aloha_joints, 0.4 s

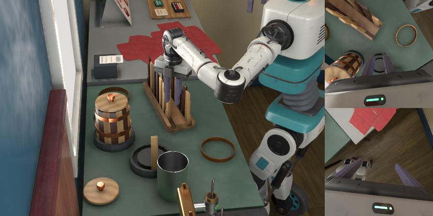R joints -17 130 24 114 -54 77 -145, 381 -318 321, 0 0 -100, 0 -100 0, 128. L joints 112 100 -105 121 90 -98 -57, 303 459 208, 0 1 -100, -98 -19 0, 30. Torso joints 380. Base. Camera -516 1555 1130, 51 -64 -57, -78 -62 0
[1.958, 1.745, -1.835, 2.120, 1.567, -1.707, -0.997, 0.23, -0.302, 2.276, 0.422, 1.991, -0.937, 1.341, -2.538, 1.00, 0.380, 0.000, 0.000, 0.000]

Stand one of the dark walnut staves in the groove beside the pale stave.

[1.887, 1.452, -1.825, 2.206, 1.636, -1.597, -0.120, 0.23, -0.302, 2.276, 0.422, 1.990, -0.937, 1.341, -2.538, 1.00, 0.380, 0.000, 0.000, 0.000]
